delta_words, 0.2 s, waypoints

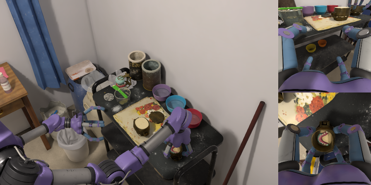R 105 1322 905, -6 99 9, 77 11 -63, 86, tips 0 -53 178, 52 0 178, 1 52 178, -54 -1 178. L -311 1405 1148, 98 18 7, 17 -70 -70, 154, tips 0 87 179, 87 0 179, 0 -87 179, -87 0 179. Camera 2176, -4 71 70, 100 6 0

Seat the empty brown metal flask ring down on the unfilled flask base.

R down 3 tipaway 0 open 4t500497500i503500500m500503500r497500500 L right 0 close 1t500500500i500500500m500500500r500500500
